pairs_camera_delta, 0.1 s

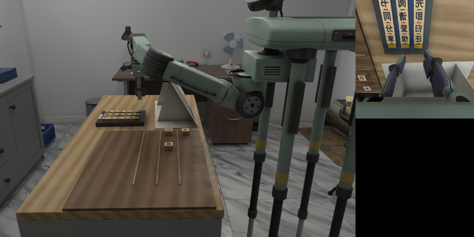R -180 -116 1418, -1 94 35, -4 -35 93, 43. Base. Camera 508, 0 -94 -35

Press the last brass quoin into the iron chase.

position x=-1 y=-25 z=-24 rotation rx=-0.2 ry=+0.0 rz=-0.1 grip=+27 | base forward=+0 left=+0 turn_left=+0.0
